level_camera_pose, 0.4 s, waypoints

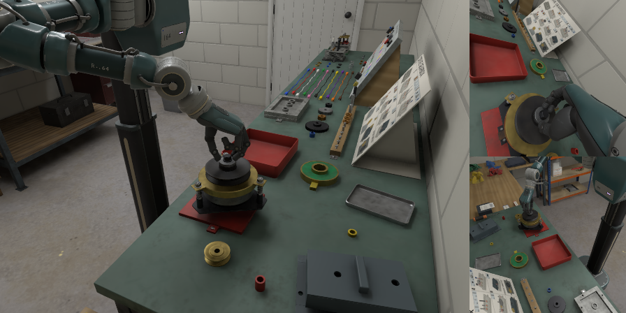R -28 373 643, -1 100 0, 97 1 23, 25, tips 15 27 124, 24 67 126, 7 67 125, -10 40 66, -21 39 59. Base. Camera 534, -1 51 86, 100 2 0
R493593411499600500597501523025t500500500i500500500m500500500r500500500l500500500 B500500500

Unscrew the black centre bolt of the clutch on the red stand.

R493593411499600501595501468026t500500501l501500500
